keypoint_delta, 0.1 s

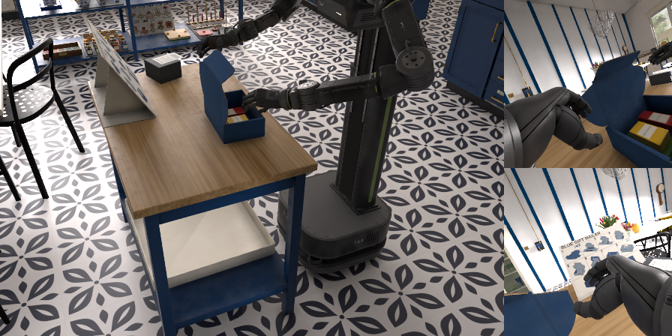R -165 675 1649, -34 42 -84, -94 -17 30, 37, tips 12 15 104, 18 65 105, 3 64 105, -11 65 102, -23 67 92. L 10 706 1301, -45 78 43, 86 50 0, 38, tips 12 -14 105, 18 -65 105, 3 -65 105, -11 -65 102, -23 -66 92. Base. Camera 1651, 0 59 81, 100 0 0

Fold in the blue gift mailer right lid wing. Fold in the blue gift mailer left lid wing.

R467526497509483491501502499t500500500i500500500m500500500l500500500 L499503483489484524482483499t500500500m500500500r500501500l500500500 B500500500
